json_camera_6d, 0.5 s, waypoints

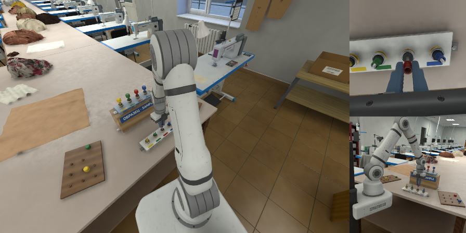R -82 51 826, 1 69 72, 71 -51 48, 13. Base. Camera 730, 0 -69 -73
{"arm": {"position": [-0.082, 0.051, 0.826], "rotation": [-0.707, -0.510, 0.491, 0.708, -0.514, 0.485], "gripper": 0.013}, "base": [0.000, 0.000, 0.000]}

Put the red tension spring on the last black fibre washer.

{"arm": {"position": [-0.083, 0.069, 0.845], "rotation": [-0.707, -0.511, 0.489, 0.707, -0.515, 0.484], "gripper": 0.007}, "base": [0.000, 0.000, 0.000]}
